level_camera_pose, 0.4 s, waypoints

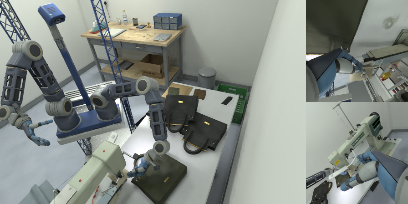R -539 547 510, 96 23 16, 8 32 -94, 81, tips 13 -10 103, 18 89 104, 3 90 105, -11 90 102. L -213 819 423, -91 -5 -40, 6 -100 -2, 0, tips 7 -35 105, 14 -42 105, 5 -36 55, -8 -35 49. Camera 1701, -7 64 76, 99 12 0
R365637378596523516508532406081t500500500i500500500m500500500r500500500 L447705356409495460506400498000t500500500i500500500m500500500r500500500

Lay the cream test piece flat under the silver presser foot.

L447705356409495460506400498017t506516500i499483501m500500506r500502506
